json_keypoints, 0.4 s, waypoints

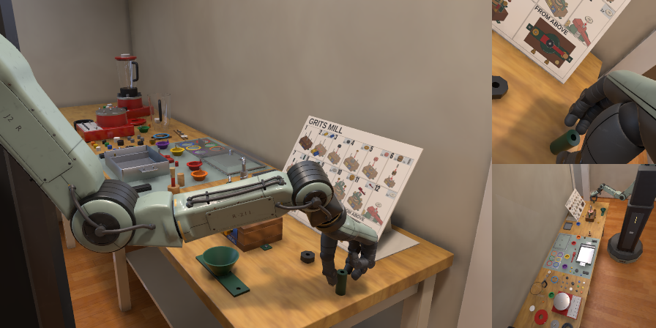R 297 611 828, 0 0 -100, 0 100 0, 35, tips 19 29 148, 31 84 150, 8 83 149, -13 48 80. Base. Camera 815 49 1327, -80 50 -33, 53 85 0
{"arm": {"points": [296.8, 611.2, 948.5, 297.2, 583.4, 828.5, 297.1, 638.5, 828.4], "thumb": [19.2, 29.1, 148.4], "index": [30.7, 83.5, 149.8], "middle": [8.3, 83.0, 149.3], "ring": [-13.2, 48.1, 79.6]}, "base": [0.0, 0.0, 0.000]}

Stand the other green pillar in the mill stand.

{"arm": {"points": [296.7, 610.4, 946.3, 297.1, 584.6, 826.3, 297.1, 636.3, 826.3], "thumb": [19.2, 31.6, 148.4], "index": [30.6, 80.6, 149.8], "middle": [8.3, 80.5, 149.3], "ring": [-13.2, 48.1, 79.7]}}
